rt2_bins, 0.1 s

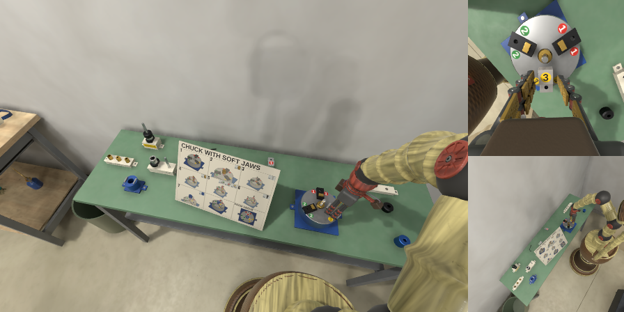R 455 -119 118, 0 0 -100, 87 -49 0, 48. Base. Camera 49 205 922, 58 12 -81, 21 -98 0

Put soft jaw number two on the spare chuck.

0 131 133 136 128 128 130 163 128 128 128
